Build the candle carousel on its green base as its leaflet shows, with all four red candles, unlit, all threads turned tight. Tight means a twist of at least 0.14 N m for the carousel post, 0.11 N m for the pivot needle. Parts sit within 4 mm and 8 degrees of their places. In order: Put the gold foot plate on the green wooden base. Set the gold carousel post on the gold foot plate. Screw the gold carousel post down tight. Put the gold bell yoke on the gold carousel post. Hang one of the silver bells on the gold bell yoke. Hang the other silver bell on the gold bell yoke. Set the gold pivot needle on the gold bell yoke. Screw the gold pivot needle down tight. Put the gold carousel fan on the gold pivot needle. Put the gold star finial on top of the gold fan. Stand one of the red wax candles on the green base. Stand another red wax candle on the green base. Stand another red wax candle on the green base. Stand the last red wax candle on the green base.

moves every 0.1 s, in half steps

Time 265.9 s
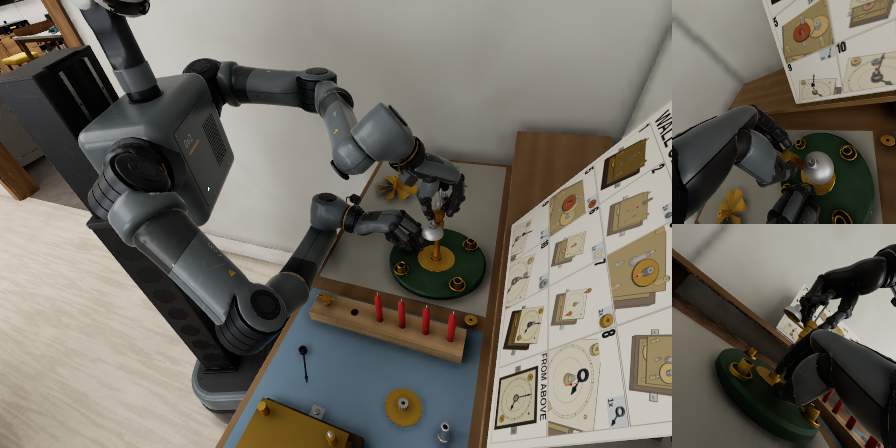C541 R522646391564570468562429468012t517533623i525561624m506561624r487540567e447617330 L532617385500600500405500470018t517471624i525436625m506436625r487460566e474579462

L502502501500506500500t500495500i499506500m500505500
L502500501500506500500t499500500i499506500m500503500
L503500499500506500500t500497499i500502499m500501499
L503502499500504500500t500492498i500503498m500503498r500500499
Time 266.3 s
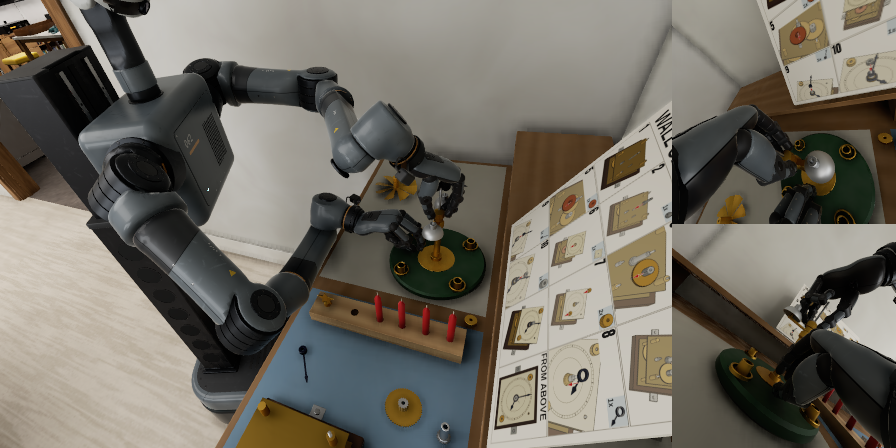C541 R522646391564570468563429468012t517533623i525561624m506561624r487540567e447617330 L533617385500600500403500474016t517471624i525439625m506438625r487460566e475580464

Rt498487501 L500502500t501487497i500505498m500504498r500500497
Lt501487496m500505498
Li499506498m500506498r500500497
Rt498487502 L502500501500508500500r500500497
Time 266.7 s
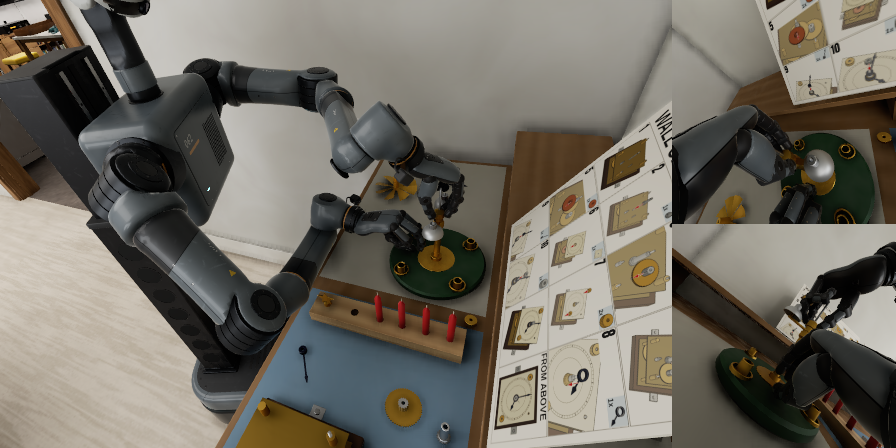C541 R522646391564570468563429468012t517533623i525561624m506561624r487540567e447617330 L532617385500600500403500476014t517469623i525439625m506438624r487459563e475580464

L502500501500542500500
L500500500500578500500r500500497e508502568
L499500502500594500500
L499500502498598499500r500499497e501502569
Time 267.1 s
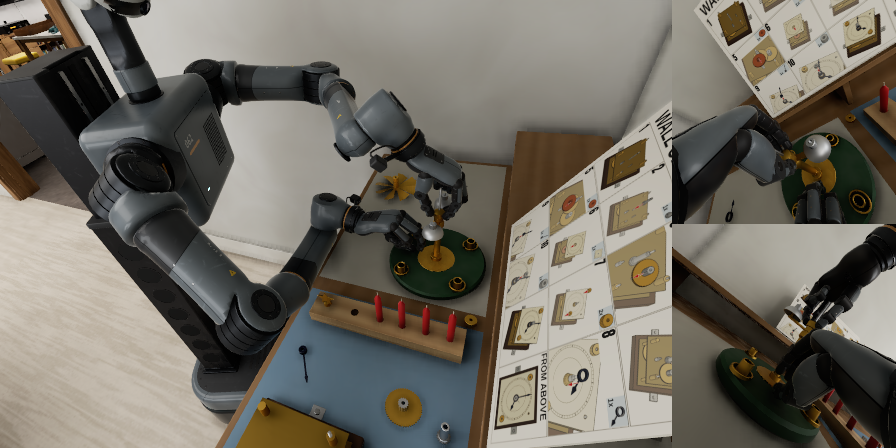C541 R522646391564570468563429468012t517533623i525561624m506561624r487540567e447617330 L532617385500600501405500532014t517469623i525439625m506438624r487459559e476580476

Rt498488503 L499500502498598499500
L501500503498598499500
L501500503498596499500i499507498r500499499
L502500501498592499500
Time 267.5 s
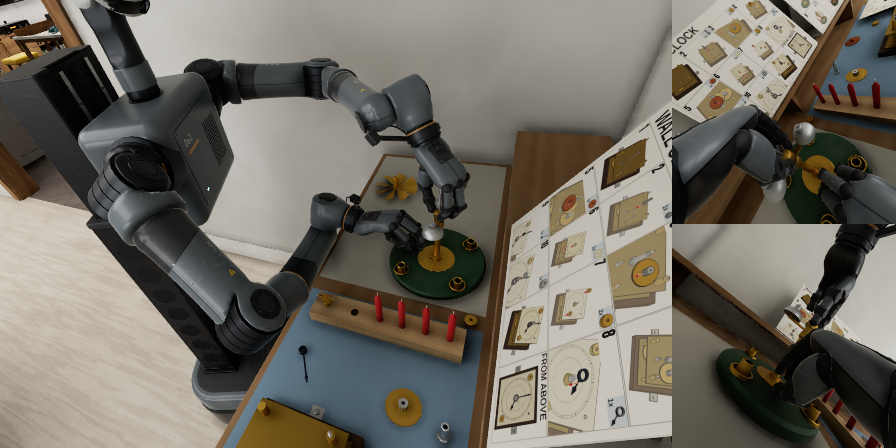C541 R522646392564570468563429468011t517533623i525561624m506561624r487540567e447617330 L532617386501600501451500587014t517468623i525439625m506438624r487458557e475580484

L502500501497560501500
hold
hold
Rt499487502
Lt500491498i500506499m500504499
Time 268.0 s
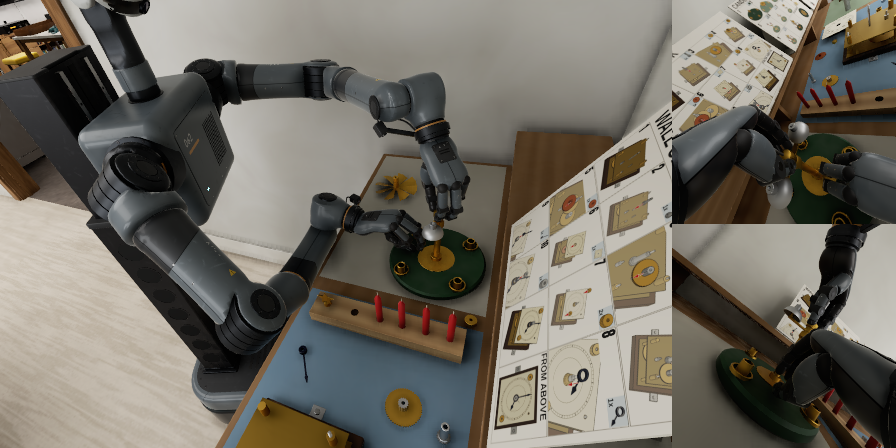C541 R522646392564570468563429468011t517533623i525561624m506561624r487540567e447617330 L532617386500600499467501594014t518469623i525439625m506438624r487458557e475580482

L503500499500496500500t500497499i500502499m500502499
L503500499500494500500t500501500i500499500m500499500
Lt500501500
L500500500502494501500t500501500i500498500m500498500
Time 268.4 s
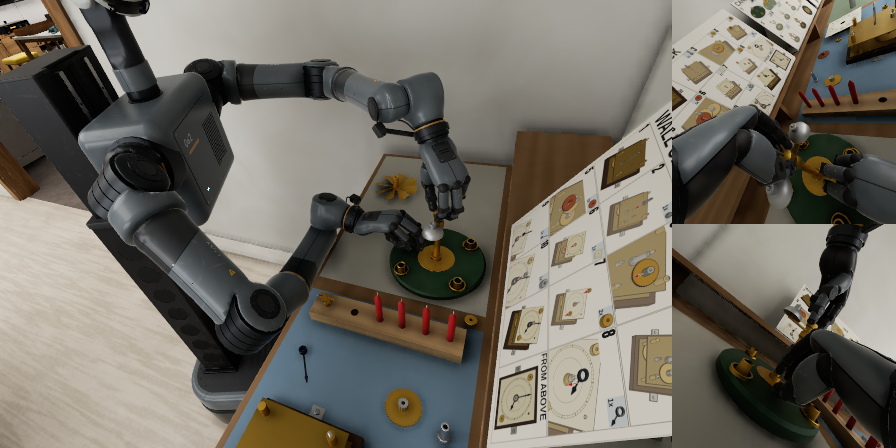C541 R522646391564570468563429468011t517533623i525561624m506561624r487540567e447617330 L532617386500600499464501593017t517471623i525438625m506437625r487458557e475580483

L500502500502462501500t500502500i500497500m500497500
L501502498502426501500t500503500i500497500m500497500e498510508
L502502496499408502500t500501500
L503500495499400502500
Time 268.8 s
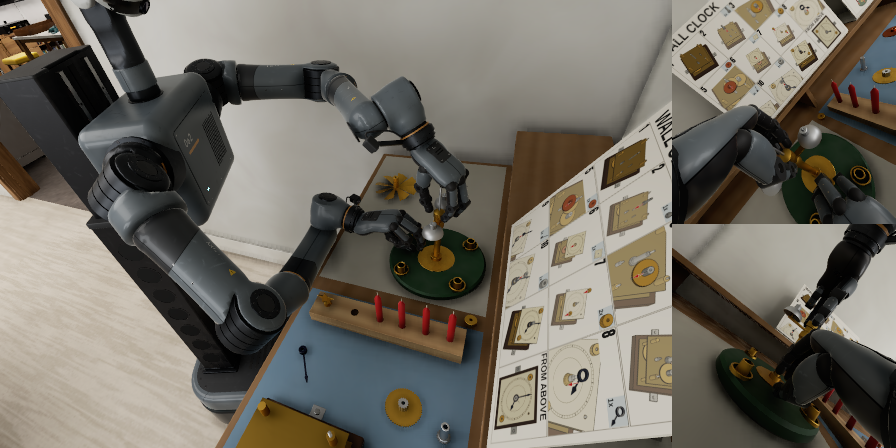C541 R522646391564570468563429468011t517533623i525561624m506561624r487540567e447617330 L532617386499600500420500560022t517473623i525434625m506434625r487458557e475582483

L503502495500400500500i500498500r500501504
L502502496502400501500t500501500r500502506e502494433
L504502497502398501500r500502507
L504502497502400501500r500501505
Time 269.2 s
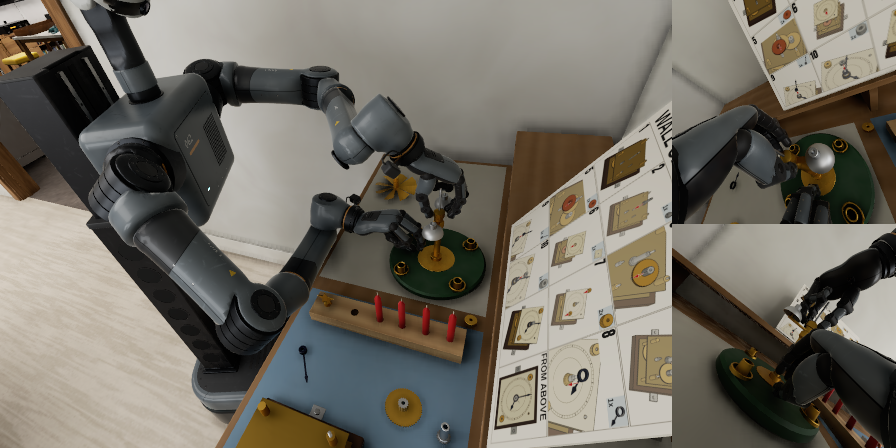C541 R522646391564570468563429468011t517533623i525561624m506561624r487540567e447617330 L533617385500600499401500487024t517473623i525433625m506433625r487460564e475581470

Rt499486502 L501502498503434499500r500500503
L500502500503474499500r500500502
L501502503502494501500e499494493
Le501492498
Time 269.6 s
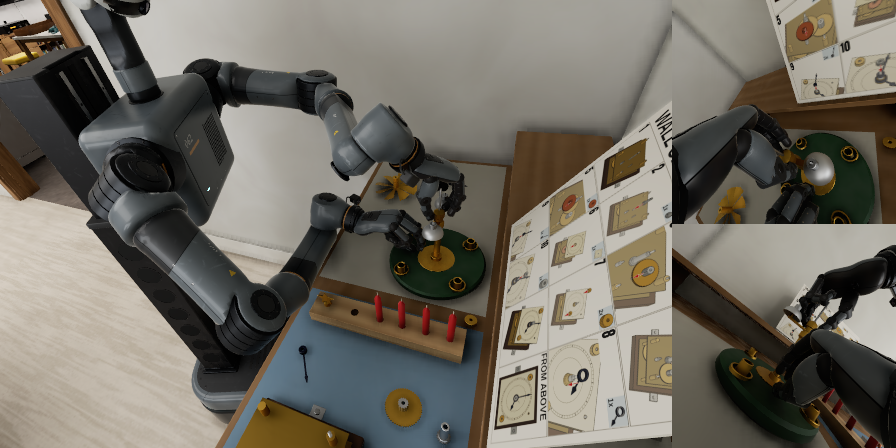C541 R522646391564570468563429468012t517533623i525561624m506561624r487540567e447617330 L532617385500600500406500467024t517473623i525433625m506433625r487460566e474580461

Rt498487502
Lt499499500i500503500m500502500
L503502499500502500500t499496500i499506500m500506500
L503502499500506500500i499506500
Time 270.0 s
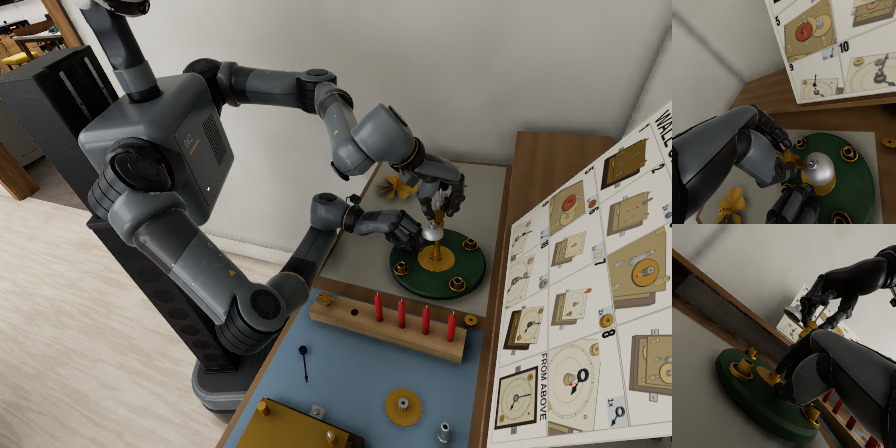C541 R522646391564570468563429468012t517533623i525561624m506561624r487540567e447617330 L533617385501600500405501468018t517471623i525437625m506437625r487460566e474580462

L502502501500508500500t500496500i499507499m500506499
L500500500500506500500t500501500i499507499m500501499
L501500498500506500500t500498499i500502499m500502499
L501502498500508500500t501493498i500503498m500504498r500500499
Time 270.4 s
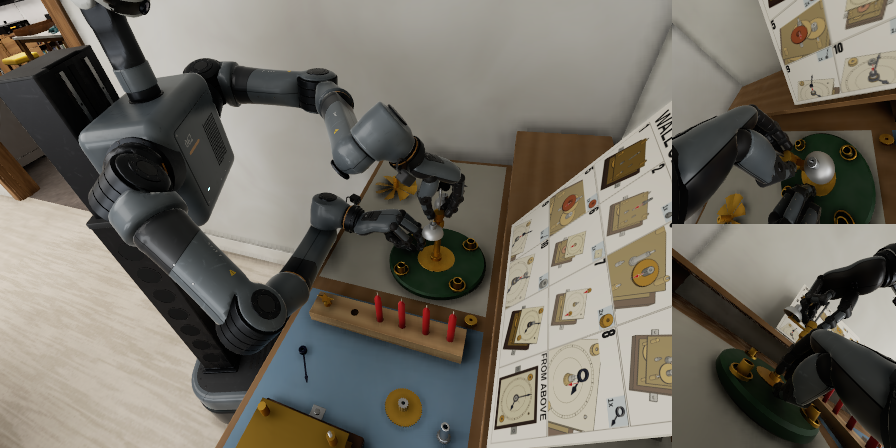C541 R522646391564570468563429468011t517533623i525561624m506561624r487540567e447617330 L533617385501600500404501473016t517471623i525439625m506438625r487460566e474580463

Lt501488497i500505498m500506498r500500497
L500500500t501490498
Lr500500497
Lr500500497
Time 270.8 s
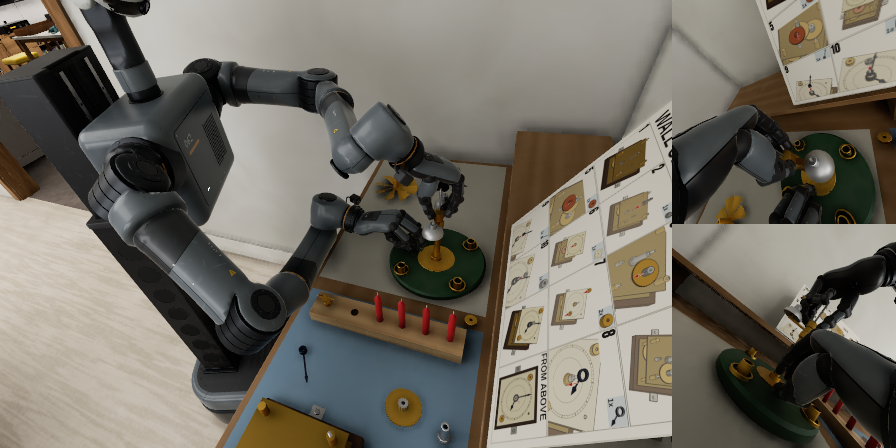C541 R522646391564570468563429468011t517533623i525561624m506561624r487540567e447617330 L532617385501600500403501475014t517469623i525439625m506439625r487460563e475580464

Lr500500497
hold
Lr500500497
Rt499487502
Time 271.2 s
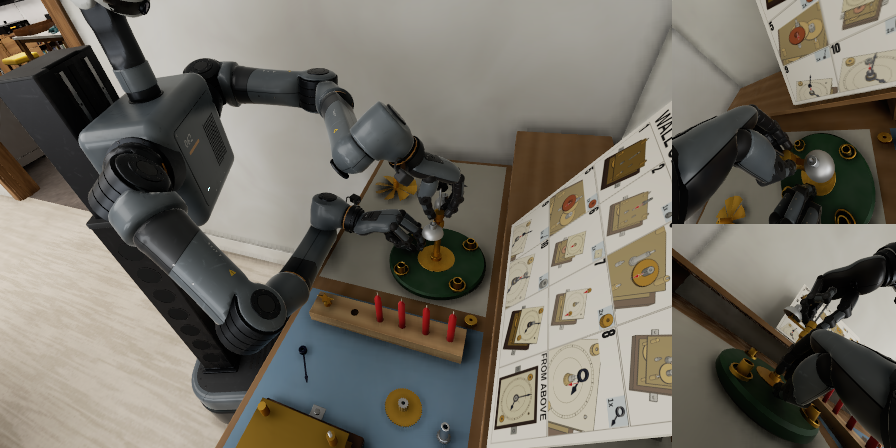C541 R522646391564570468563429468011t517533623i525561624m506561624r487540567e447617330 L532617385501600500403501475014t517469623i525439625m506439625r487460559e475580464

hold
Lt500491498r500499498
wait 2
L500500500500542500500r500498499
L498500499500584500500
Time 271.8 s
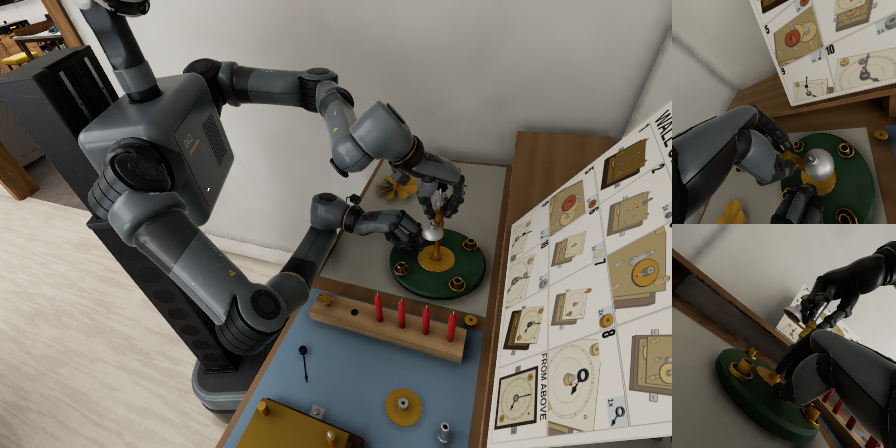C541 R522646391564570468563429468012t517533623i525561624m506561624r487540567e447617330 L532617385501600500401501488014t516469623i525439625m506438625r487458557e475581467

L499500502500596500500e505502578
L499500502500598500500t501490497i500507498m500507497
L499500502498598499500
L499500502497598501500
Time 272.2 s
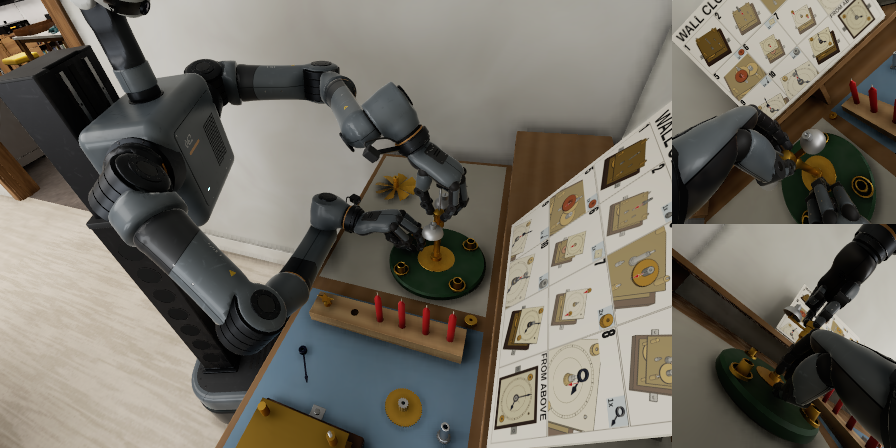C541 R522646391564570468563429468012t517533623i525561624m506561624r487540567e447617330 L532617385500600501418500558014t517469623i525439625m506438625r486457556e475581482

L500500504499596502500
L501500503498590499500
L502500501498556499500
hold
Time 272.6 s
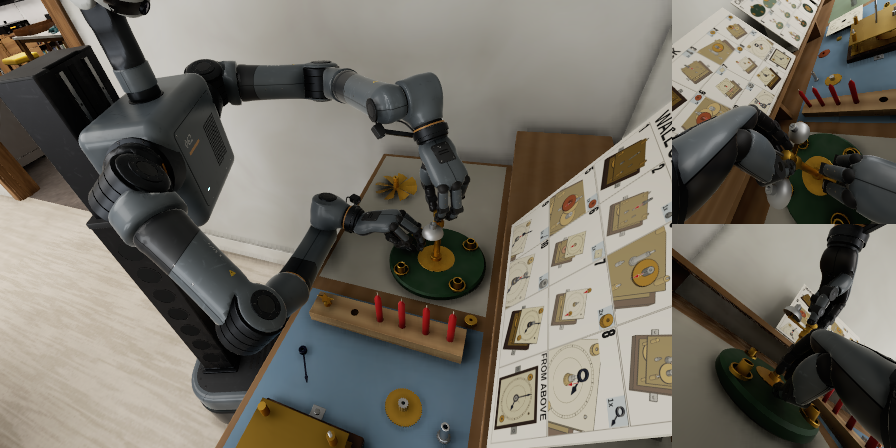C541 R522646391564570468563429468012t517533623i525561624m506561624r487540567e447617330 L532617385501600500466500594014t517469623i525440625m506439625r486457556e475581482

L502498501499502502500
hold
L500500500
Lt500492498i500505499m500505498
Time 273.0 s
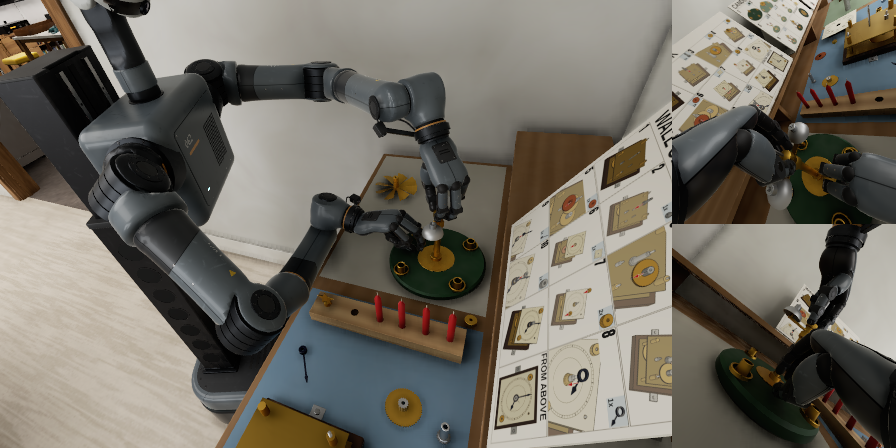C541 R522646391564570468563429468012t517533623i525561624m506561624r487540567e447617330 L531617385500600499467501594014t517469623i525440625m506439625r486457556e475581482

L502500501500496500500t500497499i500502499m500502499
L502500501500494500500t500501500i500499500m500499500
Lt500501500i500499500m500499500
L502500501500492500500t500502500i500498500m500498500
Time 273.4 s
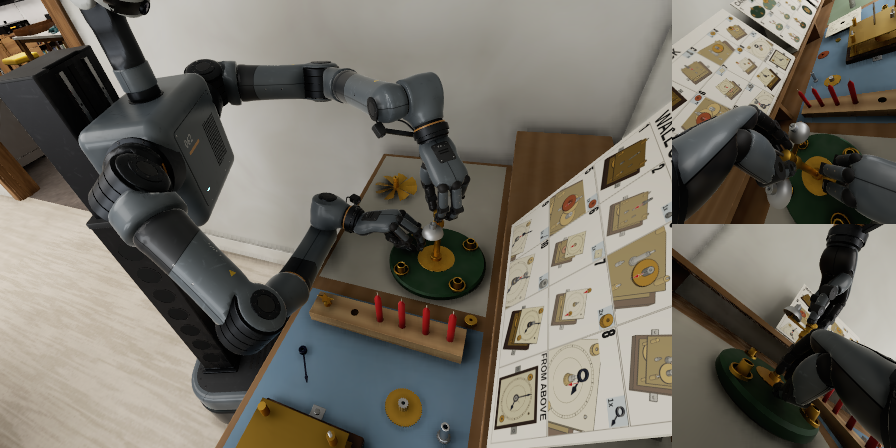C541 R522646391564570468563429468012t517533623i525561624m506561624r487540567e447617330 L532617386500600499464501593017t516471623i525438625m506437625r486457556e475581483

L503500499502458501500t500502500i500498500m500498500
Rt499487501 L501500498502422501500t500504500i500497500m500497500
L499502497500406500500t500502500i500497500e502492496
L502502496499402502500
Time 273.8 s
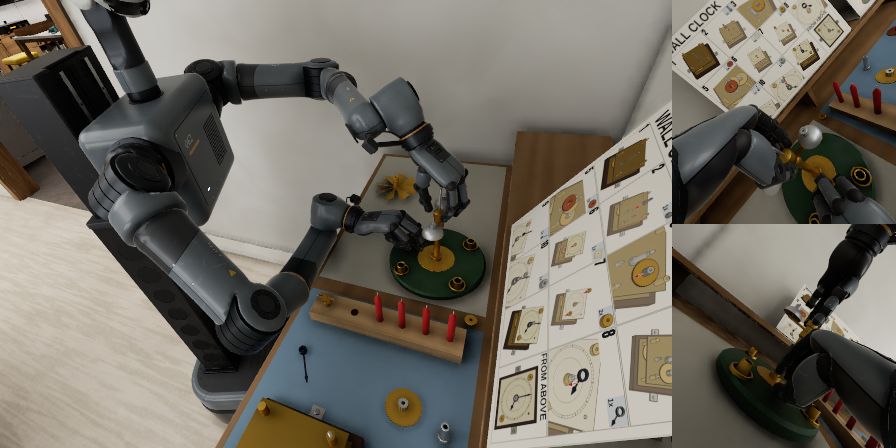C541 R522646391564570468563429468012t517533622i525561624m506561624r487540567e447617330 L532617386500600500419500558023t516474623i525434625m506434625r486457556e475580484

L503502495499400502500i500498500m500499500r500502504
L503502495502398501500r500501505
Rt499487503 L504502497502398501500r500500506
L503502499502404501500m500500499r500501506e493488409
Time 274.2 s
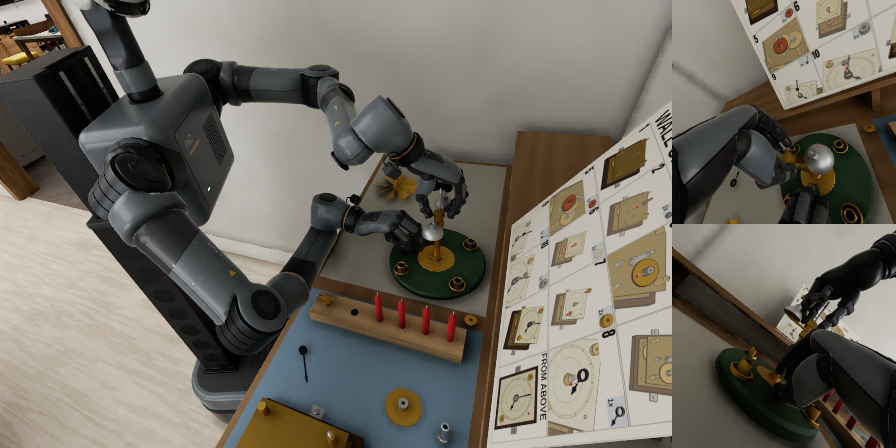C541 R522646391564570468563429468012t517533623i525561624m506561624r487540567e447617330 L532617385500600499401500486024t516474623i525433625m506433625r487458562e475580470

Rt499488503 L500500500503438499500r500501505
L500500500503476499500
Rt498488502 Lr500500502
hold
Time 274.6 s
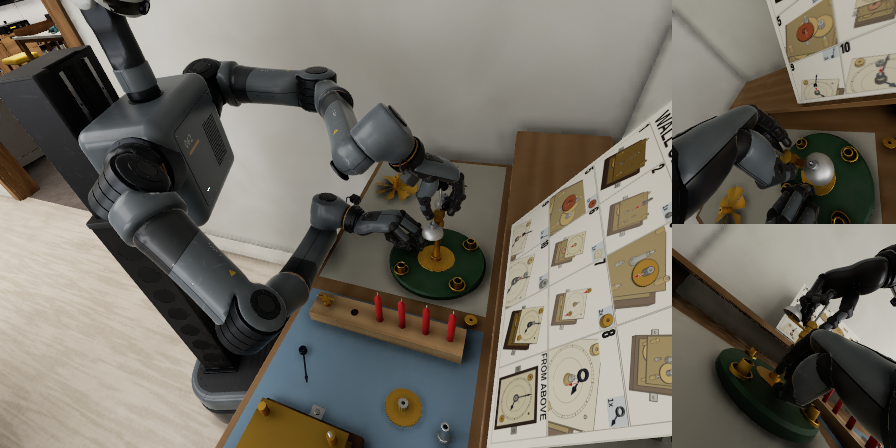C541 R522646391564570468563429468011t517533623i525561624m506561624r487540567e447617330 L532617385501600500406501467024t516474623i525433625m506433624r487459566e474579462

hold
hold
L503502499500504500500t500495500i499506499m500504500
L502502501500506500500
L502502501502506501500i499506500m500504500
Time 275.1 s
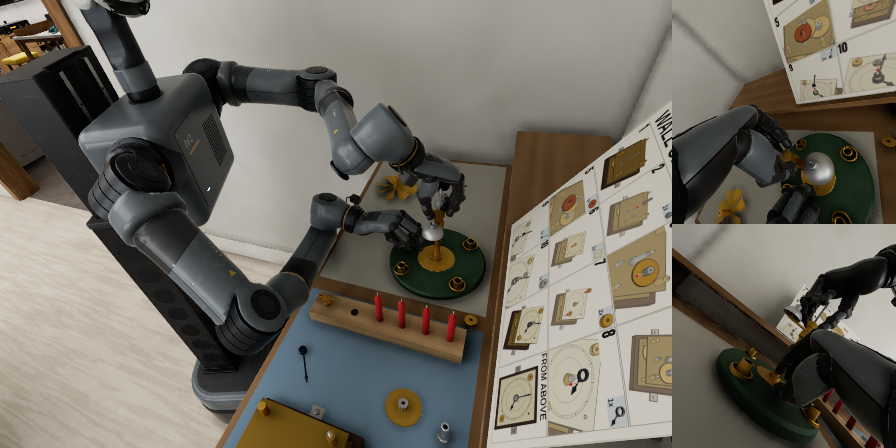C541 R522646391564570468563429468011t517533623i525561624m506561624r487540567e447617330 L532617385501600500405501469018t516471623i525437624m506436624r487459567e475579462

L502502501500508500500t500501500i500504500m500504500
L501502498499508502500i500499500m500505500
L500502500499506502500t501496499i500502499m500501499
Lt501491498i500504499m500501499r500500498
